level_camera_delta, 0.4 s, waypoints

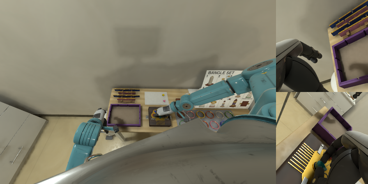R 154 639 231, -5 100 0, -100 -5 2, 4, tips 18 33 106, 19 59 108, 7 45 65. L -188 532 166, 0 100 0, 33 0 -94, 96, tips 15 12 123, 21 -106 124, 4 -106 125. Base. Camera 1482, 0 82 57, 100 0 0

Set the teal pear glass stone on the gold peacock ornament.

R500502499500501500496t500502499i500497499m500500500 Lt500500500 B500500500
